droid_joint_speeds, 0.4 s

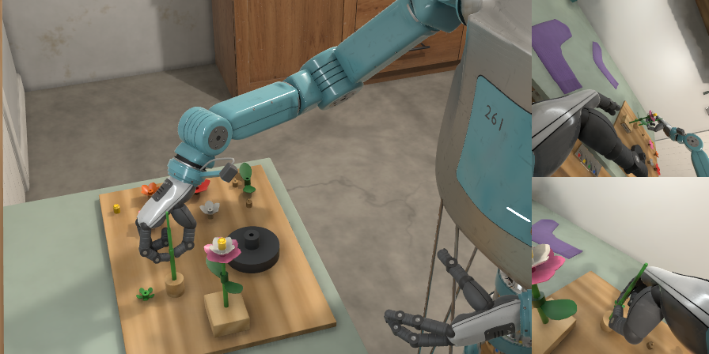R joints 33 32 -26 82 45 -55 22, 575 -243 86, 0 34 -94, 100 0 0, 0, tips 17 35 106, 19 54 108, 6 44 70. L joints -32 22 -20 132 37 -15 76, 303 54 180, 31 -95 2, -88 -27 40, 96, tips 15 12 123, 21 -106 124, 4 -106 125. Torso joints 358. Camera 787 598 924, -33 -72 -62, -90 43 -1

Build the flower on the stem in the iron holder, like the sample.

[0.06, 0.05, 0.03, 0.16, 0.01, -0.17, 0.09, 1.00, 0.000, 0.000, 0.000, 0.000, 0.000, 0.000, 0.000, 0.000, 0.000, 0.00, 0.00, 0.00, 0.00, 0.00, 0.00, 0.00, 0.00, 0.000, 0.000, 0.000, 0.000, 0.000, 0.000, 0.000, 0.000, 0.000, 0.000]
